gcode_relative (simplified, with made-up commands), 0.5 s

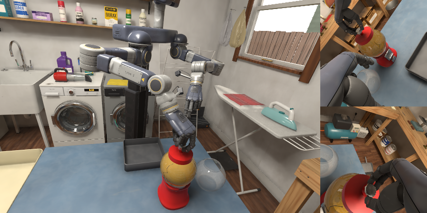R 529 -445 1092, 0 -1 -100, 100 -3 0, 20, tips 14 29 124, 24 66 126, 6 62 125, -10 42 57, -21 40 52. L 431 -206 1105, 0 0 -100, -38 93 0, 96, tips 15 12 123, 23 -106 124, 6 -106 125, -10 -40 67, -21 -39 59. Base. Camera 713 -892 1468, -50 75 -43, 81 58 9

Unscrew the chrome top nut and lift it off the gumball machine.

T1 G91 G1 X0.0 Y-0.1 Z0.1 A-0.1 B-0.2 C44.1 S4.9
T1 M100 (ring) 0.2 1.8 -0.5
T1 M100 (little) -0.4 1.0 -1.0
T2 G91 G1 X0.4 Y0.0 Z-0.1
